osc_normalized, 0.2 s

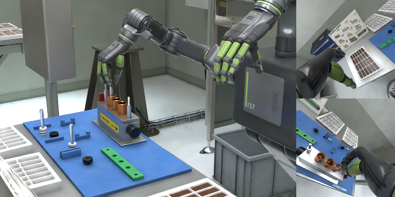R 410 -388 176, 2 -5 -100, 100 -2 2, 2, tips 15 36 124, 23 52 125, 6 55 126, -10 43 56, -22 41 51. L 371 208 343, 0 0 -100, -100 0 0, 96, tips 15 12 123, 21 -106 124, 4 -106 125, -13 -107 122, -28 -104 102. Base. Camera 1031 991 625, -46 -83 -32, -87 49 -1

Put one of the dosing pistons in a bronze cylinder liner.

[0.002, 0.000, -0.032, 0.000, 0.000, 0.000, 1.00, 0.000, 0.000, 0.000, 0.000, 0.000, 0.000, 0.000, 0.000, 0.000, 0.000, 0.000, 0.000, 0.000, 0.000, 0.000, 0.000, 0.000, 0.000, 0.000, 0.000, 0.000, -1.00, 0.000, 0.000, 0.000, 0.000, 0.000, 0.000, 0.000, 0.000, 0.000, 0.000, 0.000, 0.000, 0.000, 0.000, 0.000, 0.000, 0.000, 0.000]
